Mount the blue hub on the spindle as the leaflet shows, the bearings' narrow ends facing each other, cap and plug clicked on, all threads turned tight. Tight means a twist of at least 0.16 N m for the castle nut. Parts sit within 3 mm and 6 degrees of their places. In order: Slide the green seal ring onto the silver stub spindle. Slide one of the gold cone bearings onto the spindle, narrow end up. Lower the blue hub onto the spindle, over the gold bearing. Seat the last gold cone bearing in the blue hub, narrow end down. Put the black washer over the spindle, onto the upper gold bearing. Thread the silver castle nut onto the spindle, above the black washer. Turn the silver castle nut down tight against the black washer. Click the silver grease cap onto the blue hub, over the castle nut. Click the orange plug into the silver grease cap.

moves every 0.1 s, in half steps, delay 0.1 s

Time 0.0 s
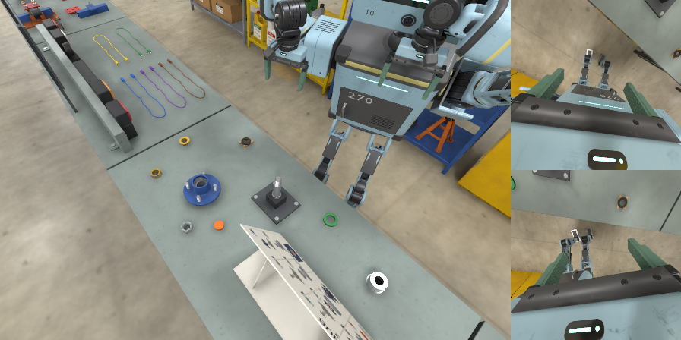C553 R523639447500600501412500548110e505584522 L602619413499600500412499548110e668587378

hold
B504499497
B515496490
B529492481
B542488472
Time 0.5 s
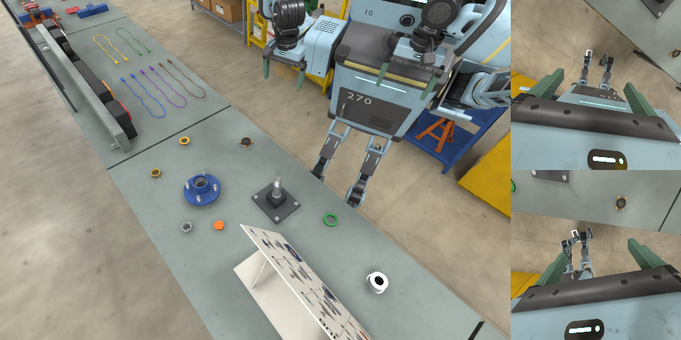C553 R519639447500600500414500551110e502584521 L597619410499600500414499551110e661587373

B552485465
B556484462
B556483462
B552485465
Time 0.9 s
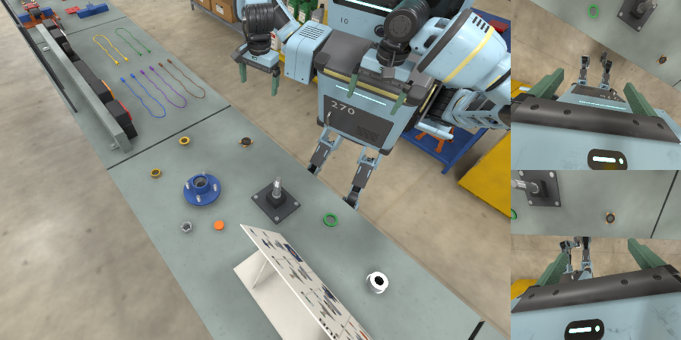C553 R496640440500600501420500560110e489584518 L570619396499600500420499560110e631587352

B544487470
B533491477
B519495486
hold
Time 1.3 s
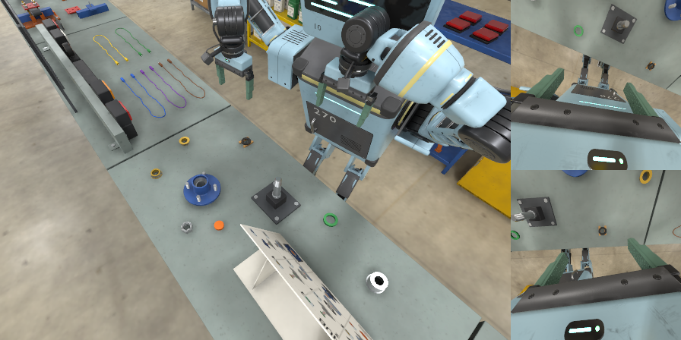C553 R481640438501600501424500565110e481584516 L552620388500600501424499565110e610587341

hold
hold
hold
hold
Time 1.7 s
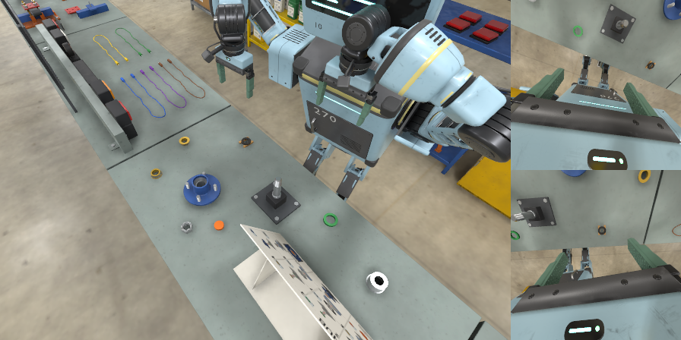C553 R483639439500600500424500565110e481584516 L554619389499600500424499566110e610587341

hold
hold
hold
hold
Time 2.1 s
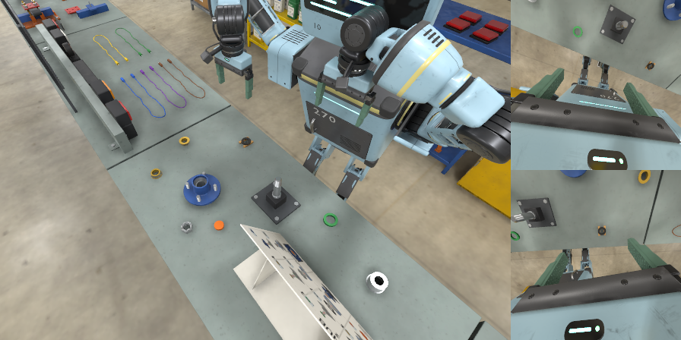C553 R483639439500600500424500565110e481584516 L554619389499600500424499565110e610587341

hold
hold
R496498501498500500500
R488494502496502501500
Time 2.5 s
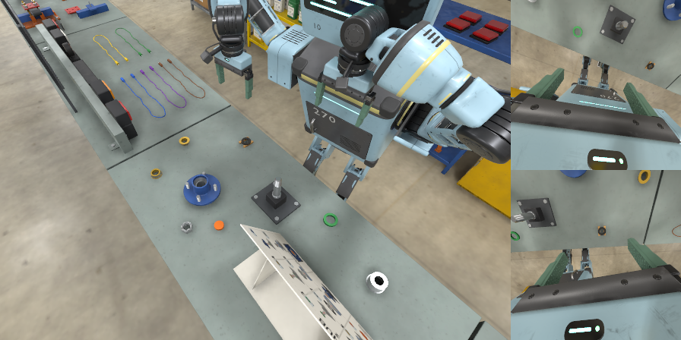C553 R482639439500600500424501566110e481584516 L553619389499600500424499566110e610587341

R478488503494504501500
R468484504490506501500e499514522
R457480508486508500500e500520530
R447476511484510500500e499526535
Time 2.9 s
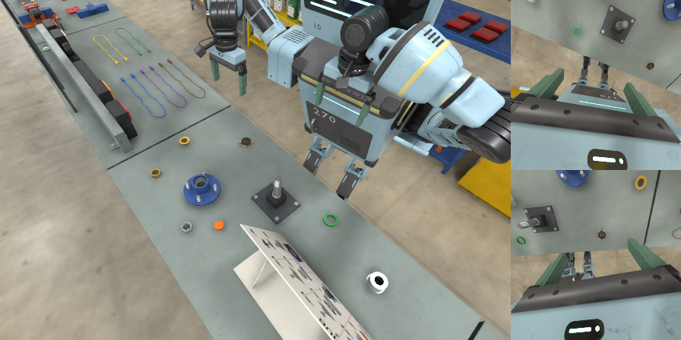C553 R474635441500600491428506569110e480587521 L553619389499600500424499566110e610587341

R438474517482512500500e495534539
R430474522480512501500e494540541
R421476527478514501500e492548544
R416480534478514501500e490556542
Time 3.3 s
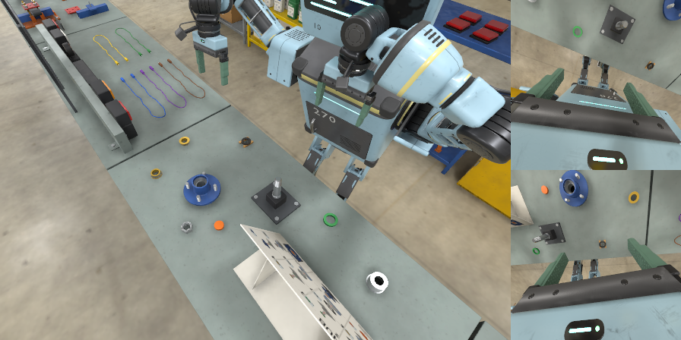C553 R458630446498597476435517574110e479596530 L553619389499600500424499566110e610587341

R410486539476514501500e487562540
R407494543476514499500e485570536
R405506545477514497500e482574529
R403520546479514495500e478580519
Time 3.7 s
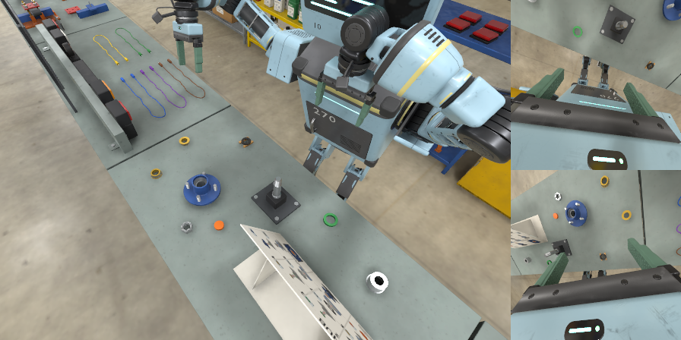C553 R438630456496591459443531576110e476611538 L553619389499600500424499566110e610587341

R404530539481512495500e475582509
R409544531483510494500e471584498
R414556520485508492500e470584488
R420568507487504492500e464582477
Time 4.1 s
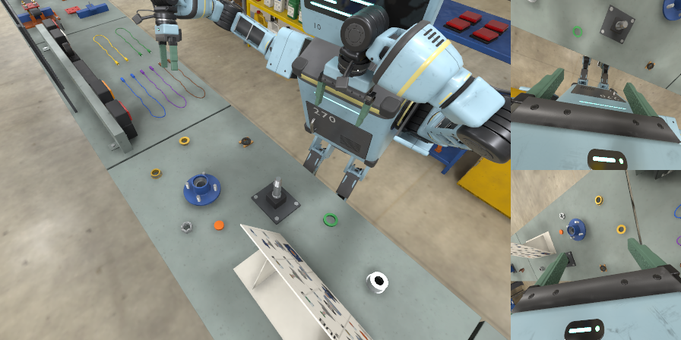C553 R420641462498585448450544575110e470629538 L553619389499600500424499566110e610587341

R428572492491500491500e465576462
R436574474495496493500e461566449
R446576459499494494500e461560437
R456572441501490494500e462548427
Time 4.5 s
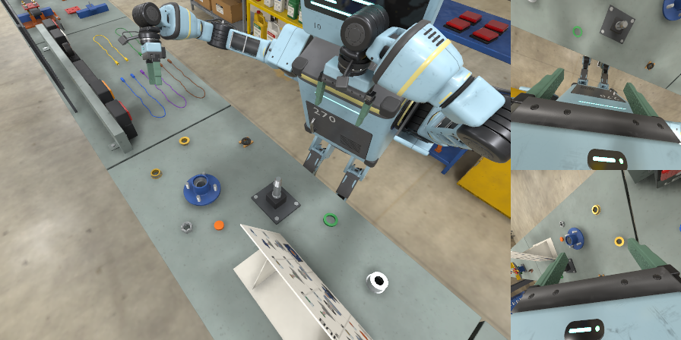C553 R407657455505583445450550571110e461644527 L553619389499600500424499565110e610587341

R464566430503488495500e463536418
R471554421506486499500e466522414
R480544416508484503500e470510411
R488532413513482504500e475500407
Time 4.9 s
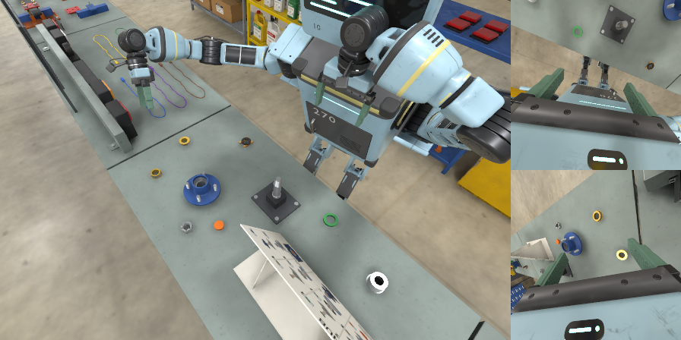C553 R401667440512585449444548568110e454650508 L553619389499600500424499566110e610587341

R493520416515482506500e479488406
R497510418516482510500e484480409
R500502429519484509500e491472417
R503498445525486509500e495464418
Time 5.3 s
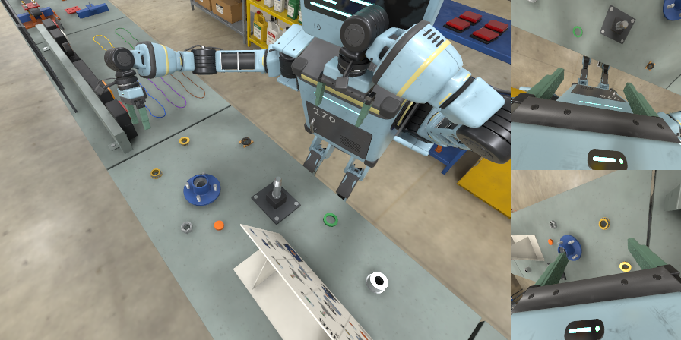C553 R400670422513593465432534565110e450646489 L553619389499600500424499566110e610587341

R504492459527490508500
R503482465526492511500
R502480471526494511500
R503474477524496511500
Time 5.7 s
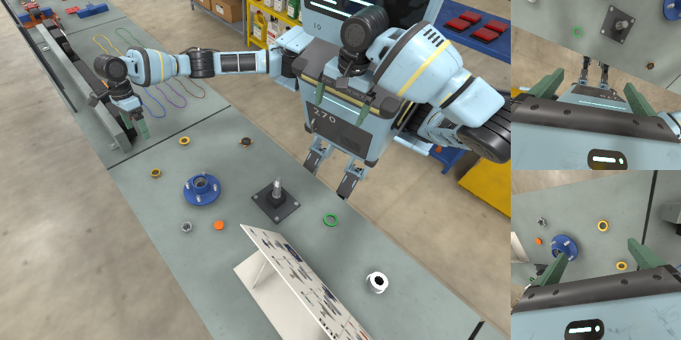C553 R401666415508598485426516565110e450638473 L553619389499600500424499566110e610587341

R504470483521496509500e512460456
R501472490517498510500e510462466
R501474492513498508500
R501478494511500507500
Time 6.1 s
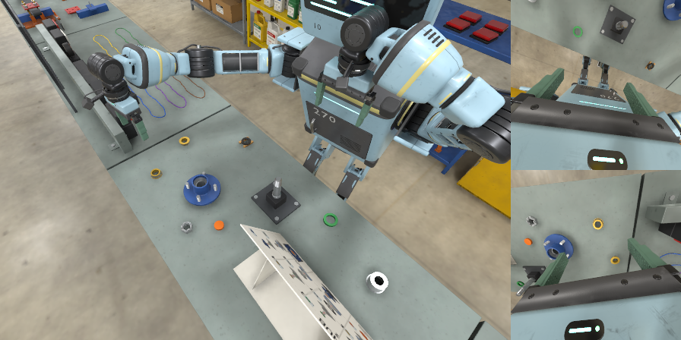C553 R401660413502600497424504565110e453631465 L553619389499600500424499566110e610587341

R499484496509500505500
R502490498
R500496500502500502500
hold
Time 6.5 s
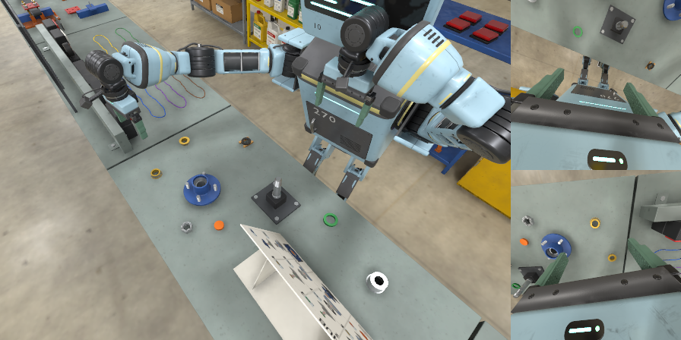C553 R401658412500600500424500565110e454629463 L553619389499600500424499566110e610587341

hold
L503514495502500498462
L505532491503500495500
L508558483507500493500
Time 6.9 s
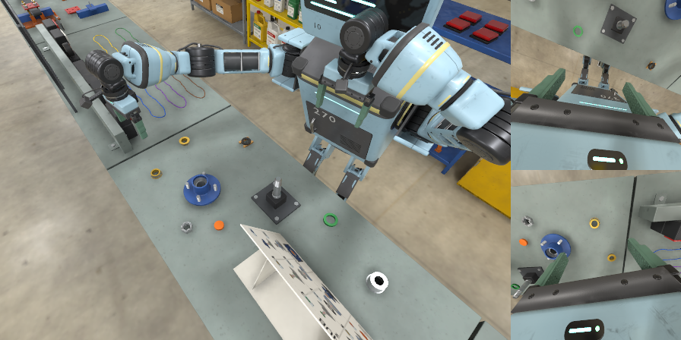C553 R401658412500600500424500565110e454629462 L554624388501600502424500566084e610589340

L511578478511500490500e511544464
L515592474513500488500
L517594473513500488500
L517596473514500488500
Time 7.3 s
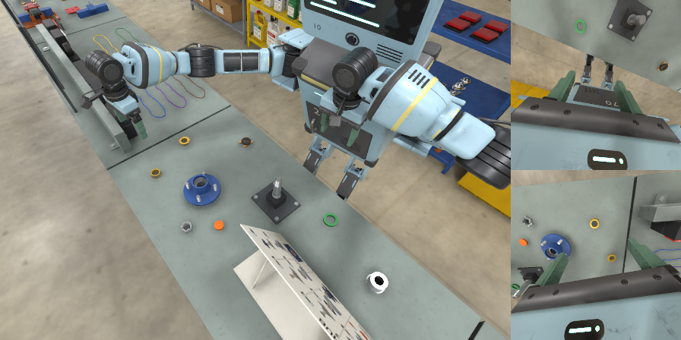C553 R401658412500600500424500565110e454629462 L557644382510599511424500565072e612601331

L515594474513500490500e514560468
L515594474513500490500e514560472
L515594474513500488500e515560474
L515596474514500488500
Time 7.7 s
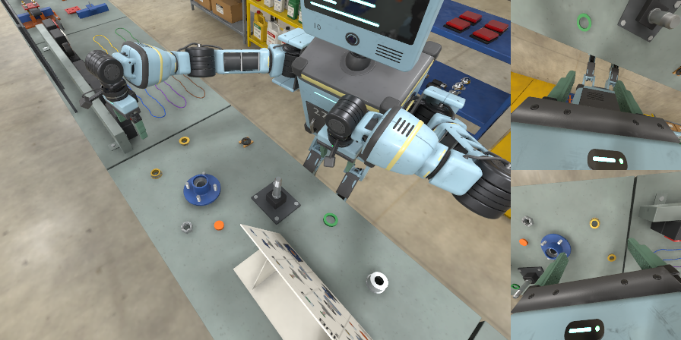C553 R401658412500600500424500565110e454629463 L560665376518596521424500565072e615614324

L515594474513500490500
L514594472513500490500
L515594474513500488500e514558486
L515594474513500488500e511556490
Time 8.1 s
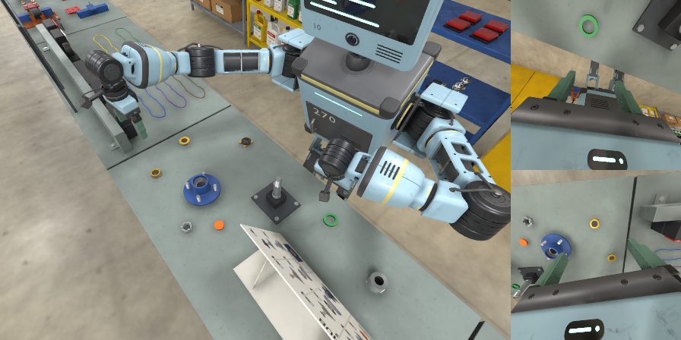C553 R401658412500600500424500565110e454629462 L563683371525592529424500565072e617629321

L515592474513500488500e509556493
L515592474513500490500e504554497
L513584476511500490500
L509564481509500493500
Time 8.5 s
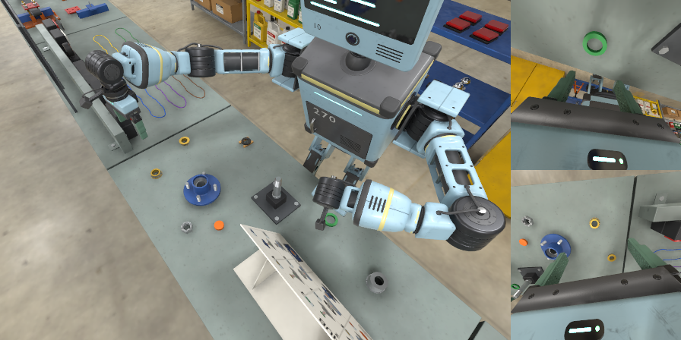C553 R401658412500600500424500565110e454629463 L566704365534586539424500565072e619640320

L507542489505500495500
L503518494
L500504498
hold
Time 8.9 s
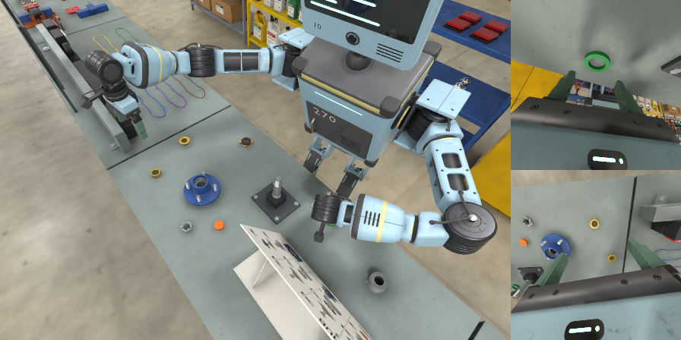C553 R401658412500600500424500565110e454629463 L566708364535585540424500565072e619644320

hold
hold
L502514500
L504530499
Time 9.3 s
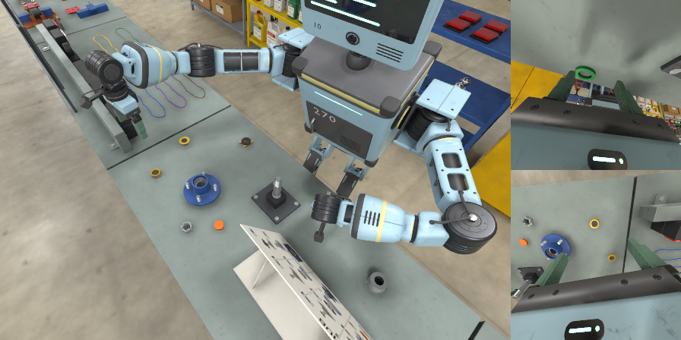C553 R401658412500600500424500565110e454629463 L566709364535585540424500565072e619644320

L504536499
L500530498
L500524500
L500516500
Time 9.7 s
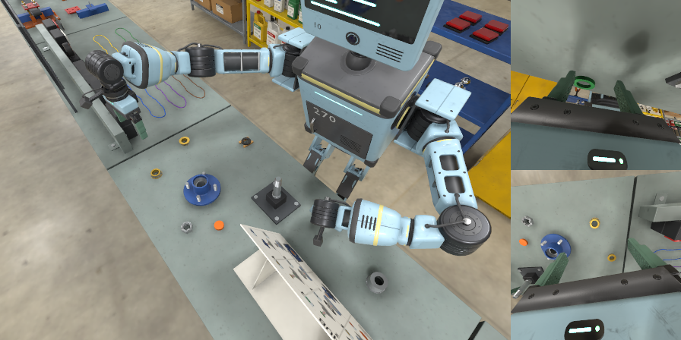C553 R401658412500600500424500565110e454629463 L567715363535585540424500565072e619648320

L500508500500502500500
hold
hold
L500488500
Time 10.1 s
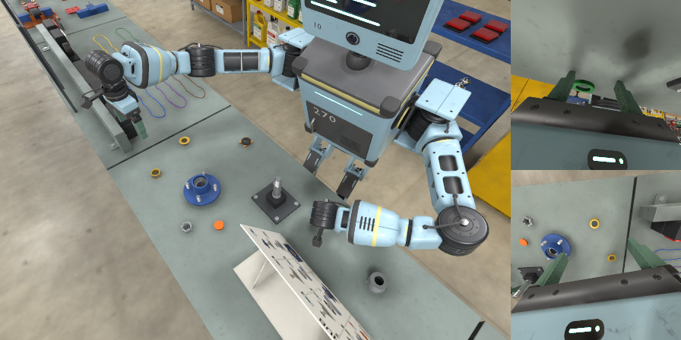C553 R401658412500600500424500565110e454629463 L567716363535585540425500566072e618649320

L502474502
L511460505e514474496
L522454511e524470495
L537466519e538480495
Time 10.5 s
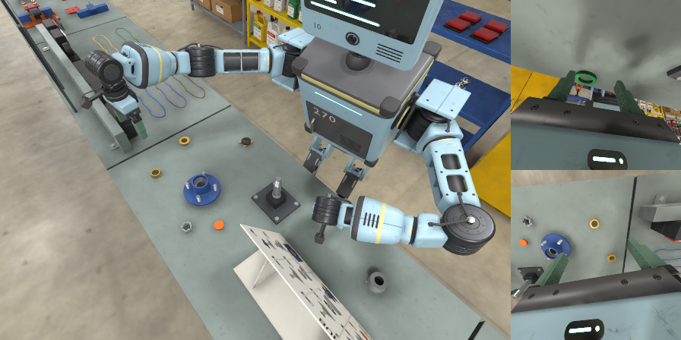C553 R401658412500600500424500565110e454629462 L569709364535585540425500566072e621644319

L548484526e544492496
L543496522e536498499
L530502516e528500498
L515502508
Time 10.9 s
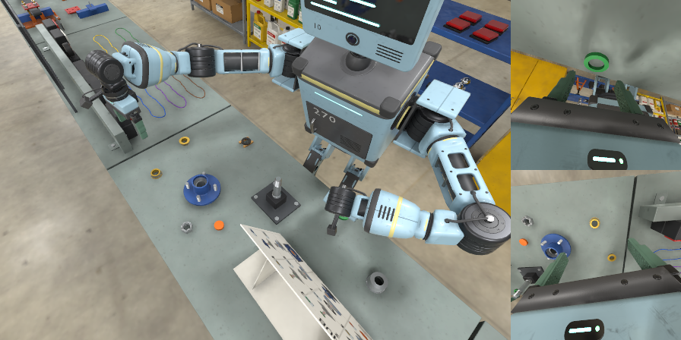C553 R401658412500600500424500565110e454629463 L578707369535585540425500566072e628643319

hold
hold
L500500500
hold
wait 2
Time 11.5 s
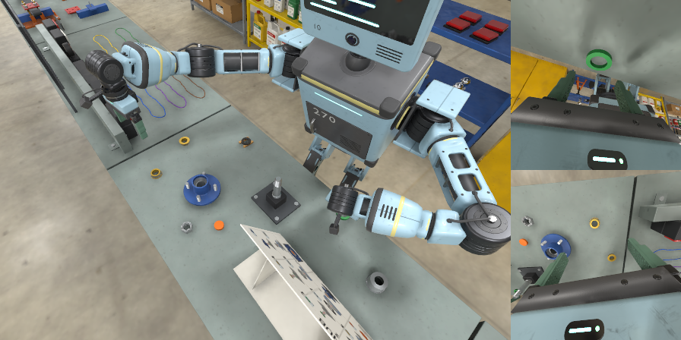C553 R401658412500600500424500565110e454629462 L578707369535585540425500566072e629643319

L502518502
L502536502500498500500
L502538502
L500532500
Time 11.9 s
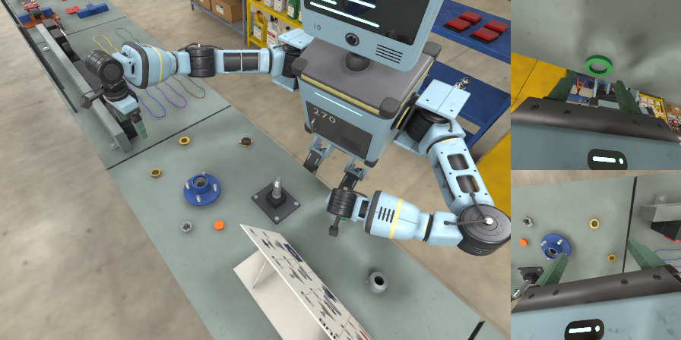C553 R401658412500600500424500565110e454629462 L579714369535585540424500565072e628646319

L500524500
L500518500
hold
hold
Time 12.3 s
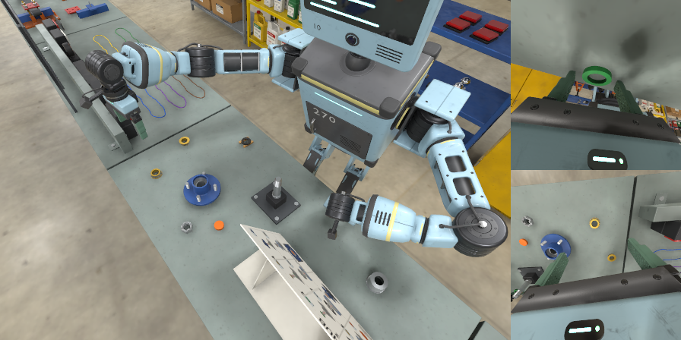C553 R401658412500600500424500565110e454629462 L579716369535585540424500565072e628648319

hold
L500502500500500500473
R500502500500500500460 L500498500
R500514500500500500460 L500484500
R500530500500500498460 L498464500
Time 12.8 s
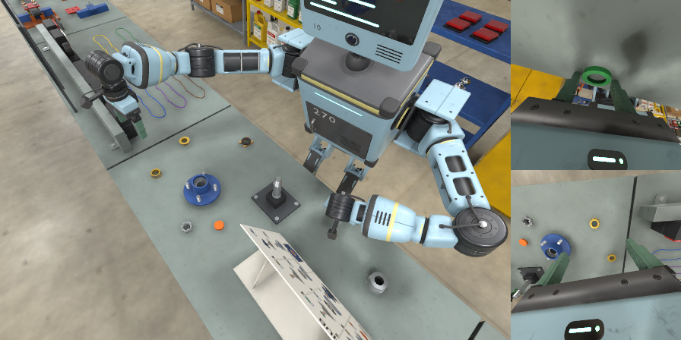C553 R401659412500600500424500565090e453630463 L579715369535585540424500565048e628648319

R500558500 L488434502e496462499
R500582500 L474410504e484450498
R498596500 L451410509e460454500
R498602500 L429422514e432464505
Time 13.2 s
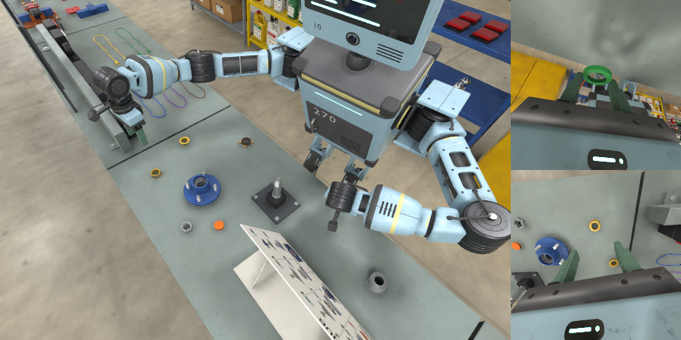C553 R401678412501600500424500565064e452639467 L571697371535585540424500565048e624639319

R500600498498500500500 L413434516e418470509
R500600498 L405444517e409472516
R500602500 L402450520e406474523
R500586498 L402448520
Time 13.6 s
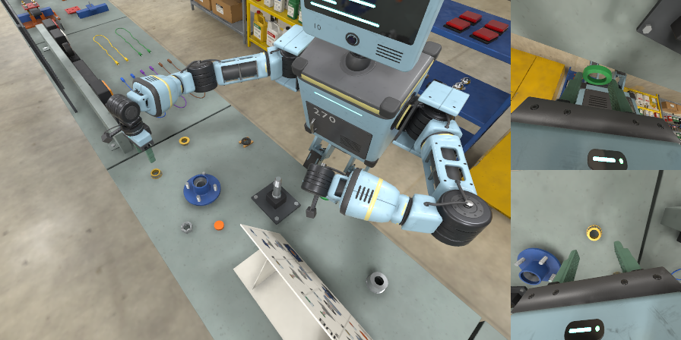C553 R401699412501600500424501565064e451650470 L551684375535585540424500566048e605633323

R500568500 L404450519
R500544498 L404448519
R500518498 L412454518
L421462515e435480541
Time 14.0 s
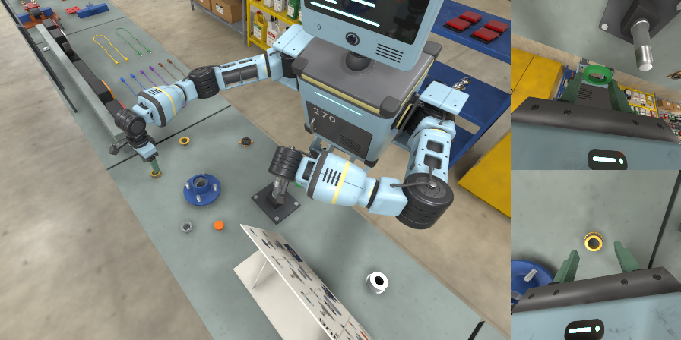C553 R401708412501600500424501565064e452654470 L533674379535585540424500566048e587629331

L431472513e443484540
L441484510e453492537
L457504508
L476520503
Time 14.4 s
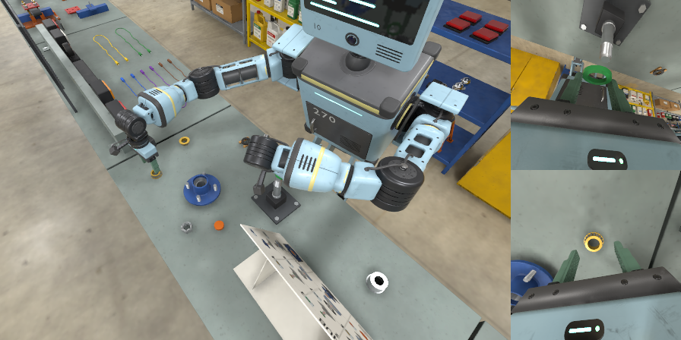C553 R401708412501600499424501565064e452654470 L520672382535584540424500566048e576627339

L492520501
L498508500
hold
hold
hold
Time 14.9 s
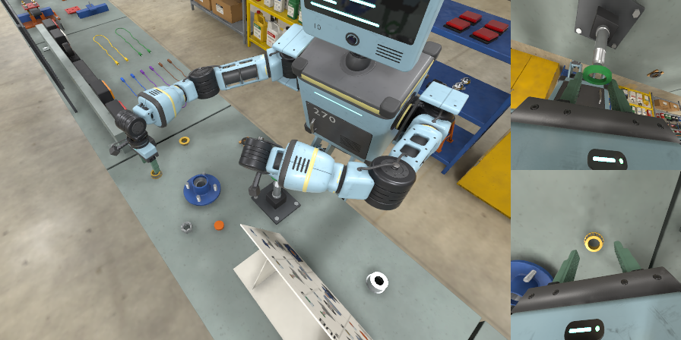C553 R401708412501600500424501565064e452654470 L519673382535585540424500566048e575628340

R506524499500500502500 L502512500
R510546497 L502526500
R508554499e502518502 L502532500
R502544498 L500532498498500502500
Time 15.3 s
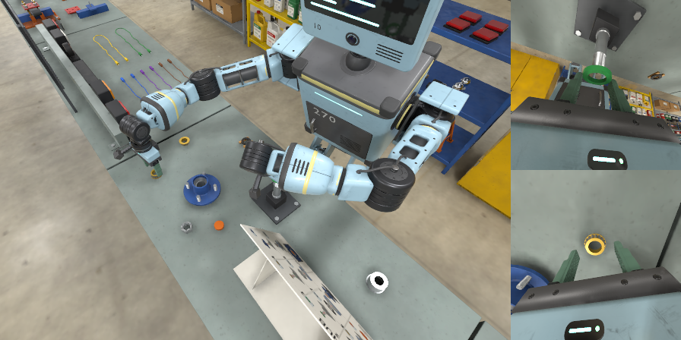C553 R403716412500600500424500565064e453658471 L520679382535585540424500565048e575631339

R500532500 L500546500
R500520500 L500560502500500500500
L500568500
R500504500 L498568500
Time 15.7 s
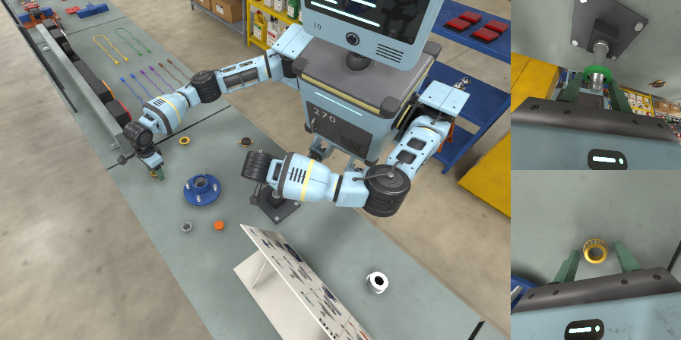C553 R403720412500600500424500565064e453659470 L520690382534585540424500565048e574637339

L498570500e496530503
L500566500
L500544498
L498522498
